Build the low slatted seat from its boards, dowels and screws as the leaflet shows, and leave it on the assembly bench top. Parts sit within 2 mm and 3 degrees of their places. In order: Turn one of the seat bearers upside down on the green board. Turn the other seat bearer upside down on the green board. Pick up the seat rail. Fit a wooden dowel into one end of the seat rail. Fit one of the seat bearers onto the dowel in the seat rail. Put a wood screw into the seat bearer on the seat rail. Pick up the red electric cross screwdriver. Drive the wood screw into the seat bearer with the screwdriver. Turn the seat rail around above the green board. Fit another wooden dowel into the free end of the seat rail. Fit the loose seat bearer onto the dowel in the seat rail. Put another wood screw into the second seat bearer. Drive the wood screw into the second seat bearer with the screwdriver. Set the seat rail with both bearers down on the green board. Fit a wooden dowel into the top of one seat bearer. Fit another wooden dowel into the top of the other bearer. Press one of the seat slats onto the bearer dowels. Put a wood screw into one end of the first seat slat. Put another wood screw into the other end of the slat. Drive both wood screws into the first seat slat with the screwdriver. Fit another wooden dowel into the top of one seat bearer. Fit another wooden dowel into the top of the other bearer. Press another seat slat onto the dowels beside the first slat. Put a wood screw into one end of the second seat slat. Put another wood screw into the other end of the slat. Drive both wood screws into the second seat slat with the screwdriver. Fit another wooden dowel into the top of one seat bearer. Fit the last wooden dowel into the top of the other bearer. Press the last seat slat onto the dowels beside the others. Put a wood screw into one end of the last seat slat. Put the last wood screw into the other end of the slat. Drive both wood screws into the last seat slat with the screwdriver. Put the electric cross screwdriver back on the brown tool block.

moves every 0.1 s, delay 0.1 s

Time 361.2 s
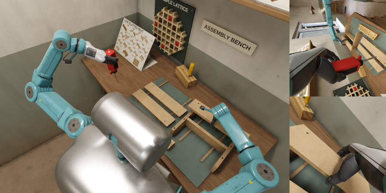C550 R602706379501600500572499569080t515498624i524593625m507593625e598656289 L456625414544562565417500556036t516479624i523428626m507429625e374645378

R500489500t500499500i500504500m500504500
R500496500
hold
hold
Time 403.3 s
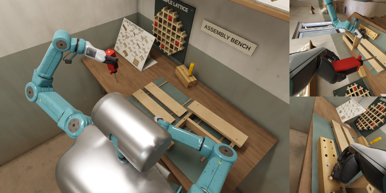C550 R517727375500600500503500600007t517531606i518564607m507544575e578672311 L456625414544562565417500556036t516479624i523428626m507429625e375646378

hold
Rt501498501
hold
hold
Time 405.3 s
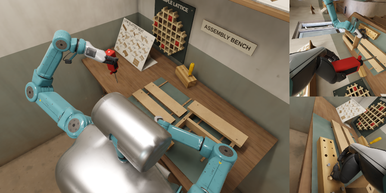C550 R517727375500600500503500600008t518531606i518564607m507544575e578672311 L456625414544562565417500556036t516479624i523428626m507429625e375646378

R498499499
R498500500
R499501500
R499501500
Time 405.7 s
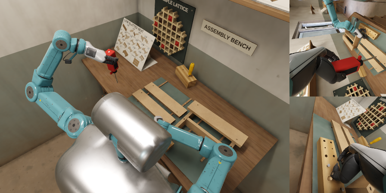C550 R517727375500600500503500600008t517530606i518564607m507544575e578672311 L456625414544562565417500556036t516479624i523428626m507429625e375646378

hold
hold
hold
Ri500499501
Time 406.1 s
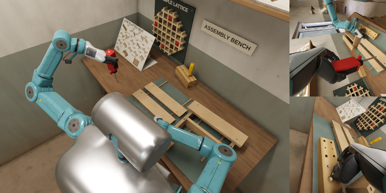C550 R516727375500600500503500600008t517530606i518564607m507544575e578672311 L456625414544562565417500556036t516479624i523428626m507429625e375646378

hold
hold
hold
Rt501500500
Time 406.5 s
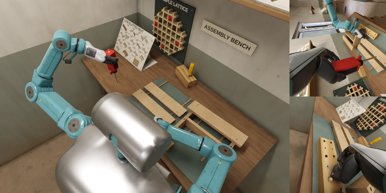C550 R516727375500600500503500600008t517530606i518563608m507544575e578672311 L456625414544562565417500556036t516479624i523428626m507429625e375646378

hold
hold
hold
hold
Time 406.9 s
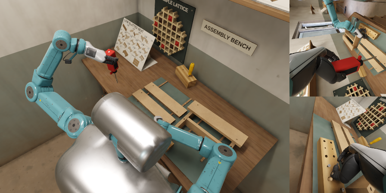C550 R516727375500600500503500600008t518531606i518563608m507544575e578672311 L456625414544562565417500556036t516479624i523428626m507429625e375646378

hold
hold
Rt500500499
hold
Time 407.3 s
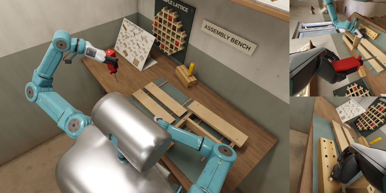C550 R516727375500600500503500600008t518531606i518563608m507544575e578672311 L456625414544562565417500556036t516479624i523428626m507429625e375646378

hold
Rt499504501i500495500
hold
hold
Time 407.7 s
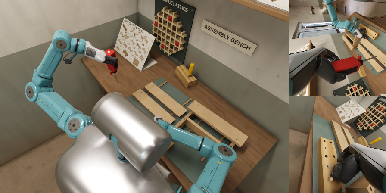C550 R516727375500600500503500600004t518533606i518560608m507544575e578672311 L456625414544562565417500556036t516479624i523428626m507429625e375646378

Rt500498500i500496500
Ri500496500
Ri501495500
Ri500495500
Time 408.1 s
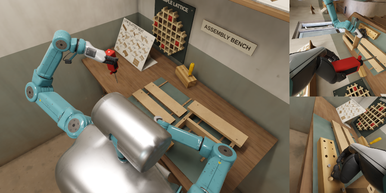C550 R516727375500600500503500600003t517532606i519556608m507544575e578672311 L456625414544562565417500556036t516479624i523428626m507429625e375646378

Rt500501500i500499500
Rt500504499i500499499m500500498
Rt501505498i501498498m500500497
Rm500500497
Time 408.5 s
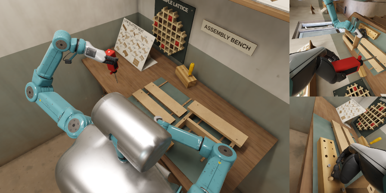C550 R516727375500600500503500600000t517533606i519553607m507544573e578672311 L456625414544562565417500556036t516479624i523428626m507429625e375646378

Ri500497499m500500497
Rm500500497
Rt500502499m500500497
Rm500500497
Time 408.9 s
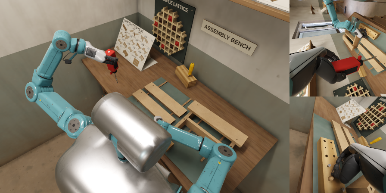C550 R516727375500600500503500600000t518535606i519553607m507544569e578673311 L456625414544562565417500556036t516479624i523428626m507429625e375646378

hold
Rm500500497
hold
hold
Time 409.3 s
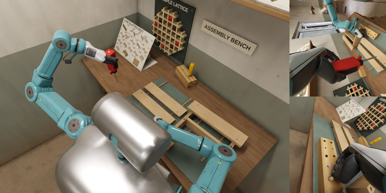C550 R516727375500600500503500600000t518535606i519553607m507544566e578673311 L456625414544562565417500556036t516479624i523428626m507429625e375646378

R500498500
R500497500
R500496500t499501499i500498499
R500496500m500500501
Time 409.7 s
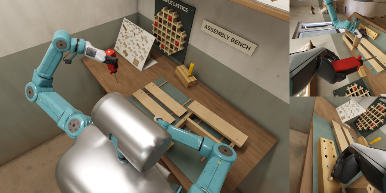C550 R516727375500600500503500600000t518535606i519553607m507544565e578672311 L456625414544562565417500556036t516479624i523428626m507429625e375646378

R500496500m500500502
R500497500
hold
Rt500502500
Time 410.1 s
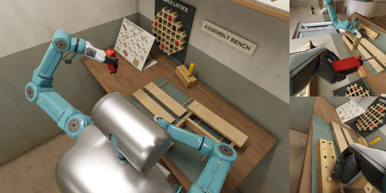C550 R516725375500600500503500600000t517535606i519552607m507544567e578672311 L456625414544562565417500556036t516479624i523428626m507429625e375646378

Ri500499500m500500501
hold
Ri500498500
hold
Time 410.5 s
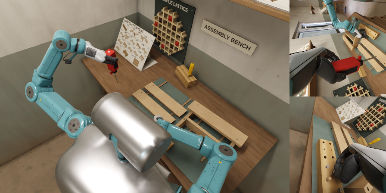C550 R516725375500600500503500600000t517536606i519552607m507544568e578671311 L456625414544562565417500556036t516479624i523428626m507429625e375646378

Rt500502499
Ri500498499
R500499500
R500496500t501502499
R500493500
R501491500e501491502
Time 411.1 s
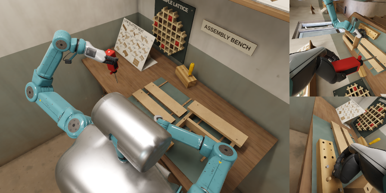C550 R516724375500600500503500600000t517536606i519551608m507544568e578671311 L456625414544562565417500556036t516479624i523428626m507429625e375646378

R501490500
R500489499
R500489499
R500487500
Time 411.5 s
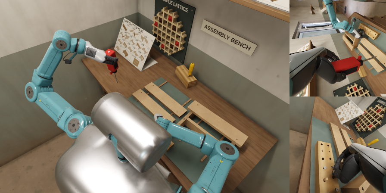C550 R516721375500600500503500600000t518536606i519551608m507544568e579668312 L456625414544562565417500556036t516479624i523428626m507429625e375645378

R500490500
R500495500
hold
hold
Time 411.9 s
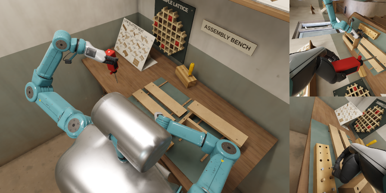C550 R516717375500600500503500600000t518536606i519551608m507544568e579666312 L456625414544562565417500556036t516479624i523428626m507429625e375645378

hold
hold
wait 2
R501489500
R504478499
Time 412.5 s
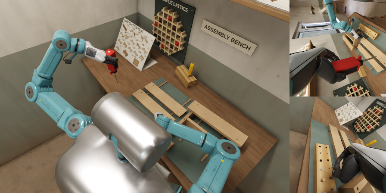C550 R516717375500600500503500600000t518536606i519551608m507544568e579666312 L456625414544562565417500556036t516479624i523428626m507429625e375645378

R515471496500499499500
R528469493501498499500
R541469491502497500500e529479472
R549470489501496500500e533479463
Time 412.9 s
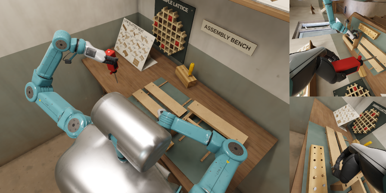C550 R522706374501600501501499600000t518536606i519551608m507544568e584660309 L456625414544562565417500556036t516479624i523428626m507429625e375645378

R555473488501496499500e532482457
R557477487501496499500e529486452
R559481487502497500500e524489451
R560484486502497500500t500502500i501497499
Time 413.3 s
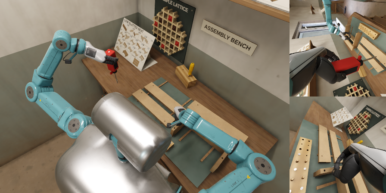C550 R545695369501600503496497600000t518536606i519551608m507544568e597653291 L456625414544562565417500556036t516479624i523428626m507429625e375646378

R561487486501497499500t500503499i501497498
R561489487501497499500m500500499
R561493487501497499500t500504499i500496498m500500498
R562497486501497499500
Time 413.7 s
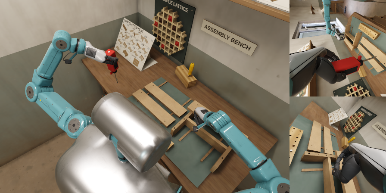C550 R570689364502600506491494599000t518536606i520551607m507544568e604650272 L456625414544562565417500556036t516479624i523428626m507429625e375646378

R562500486501497499500m500501498
R562502486502497499500
R560507486502496499500e500503481
R557510487502496499500e500503488
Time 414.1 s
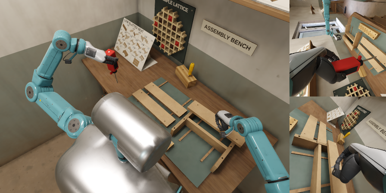C550 R596688358502600508487492599000t517536607i519551608m507545565e605652260 L456625414544562565417500556036t516479624i523428626m507429625e375646378

R551514489501497499500
R543517491501497499500
R533519493501497498500
R523521494
